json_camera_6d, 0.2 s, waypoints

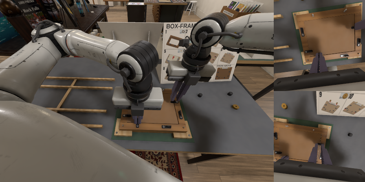R 165 27 429, 0 64 77, 100 3 -2, 14. L 3 112 387, 0 64 76, 100 2 -2, 3. Base. Camera 420, 0 -64 -77
{"right": {"position": [0.165, 0.027, 0.429], "rotation": [0.037, -0.767, 0.641, 0.999, 0.029, -0.022], "gripper": 0.014}, "left": {"position": [0.003, 0.112, 0.387], "rotation": [0.026, -0.765, 0.644, 1.000, 0.018, -0.019], "gripper": 0.003}, "base": [0.000, 0.000, 0.000]}

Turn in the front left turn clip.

{"right": {"position": [0.165, 0.027, 0.429], "rotation": [0.037, -0.767, 0.641, 0.999, 0.029, -0.023], "gripper": 0.014}, "left": {"position": [0.003, 0.111, 0.387], "rotation": [-0.009, -0.765, 0.644, 1.000, -0.009, 0.004], "gripper": 0.000}, "base": [0.000, 0.000, 0.000]}
